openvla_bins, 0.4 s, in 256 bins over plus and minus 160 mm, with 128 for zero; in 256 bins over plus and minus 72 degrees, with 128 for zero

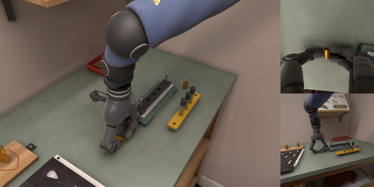R -59 137 693, -4 77 63, 45 -55 70, 15, tips 0 -21 158, 15 16 160, -15 16 159. Base. Camera 1403, 4 -78 -62

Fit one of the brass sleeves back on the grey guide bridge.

128 118 120 128 128 128 1 128 128 128 128 128 128 128 128 128 128 128 128
